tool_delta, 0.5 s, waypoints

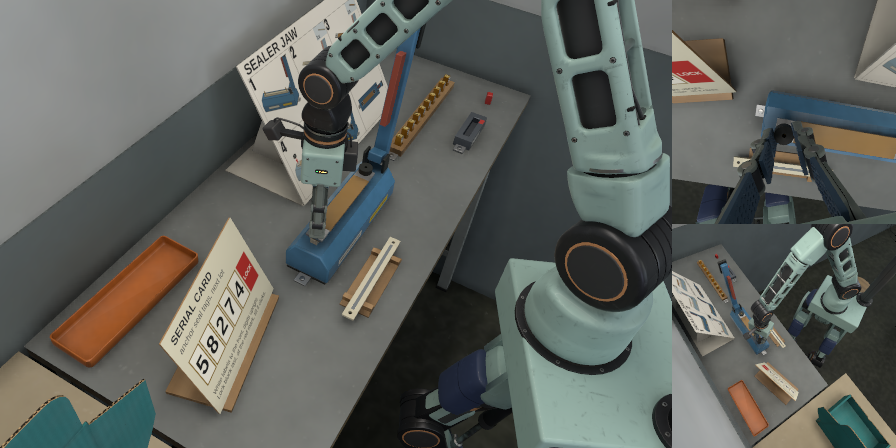R 28 725 695, 0 100 0, 6 0 100, 24. Base. Camera 841, 6 72 69, 100 -8 0

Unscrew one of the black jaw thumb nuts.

R500500500501500376490 B500500500
